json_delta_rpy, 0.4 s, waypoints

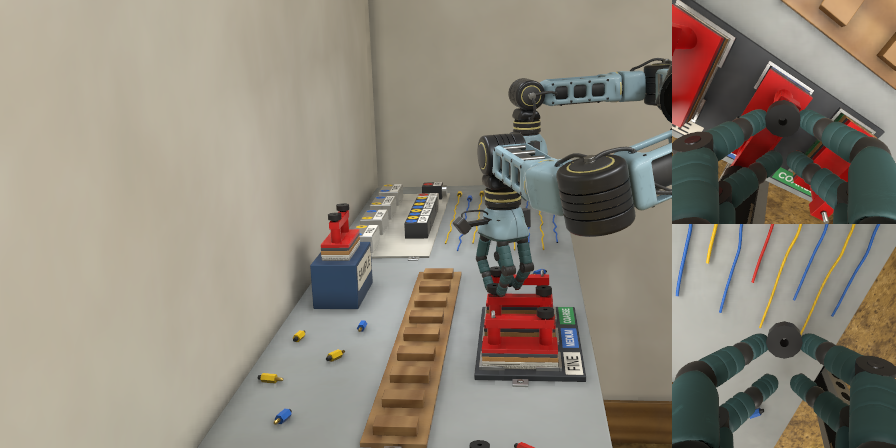R 371 -454 133, 0 0 -100, -92 -39 0, 22, tips 19 -19 131, 19 20 131, -19 13 129, -19 -13 130. L 416 118 103, 0 0 -100, 54 -84 0, 21, tips 19 17 131, 19 -19 131, -19 -9 128, -19 10 129. Base. Camera 387 1659 596, 19 -95 -24, -98 -18 -6

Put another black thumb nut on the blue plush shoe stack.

{"right": {"position": {"x": 0.2, "y": -0.4, "z": -0.2}, "grip": 0.06, "thumb": {"thumb_x": 0.0, "thumb_y": 4.0, "thumb_z": -1.1}, "index": {"index_x": 0.0, "index_y": -6.8, "index_z": -2.0}}, "left": {"position": {"x": -0.6, "y": 19.5, "z": -0.4}, "rotation": {"roll": 0.1, "pitch": 0.3, "yaw": -61.1}, "grip": 0.05, "thumb": {"thumb_x": 0.0, "thumb_y": -2.1, "thumb_z": -0.9}, "index": {"index_x": 0.0, "index_y": 4.8, "index_z": -1.8}, "middle": {"middle_x": 0.0, "middle_y": -4.1, "middle_z": 1.1}, "ring": {"ring_x": 0.0, "ring_y": 4.1, "ring_z": 1.1}}, "base": {"forward": 0.1, "left": -0.2, "turn_left": 0.0}}
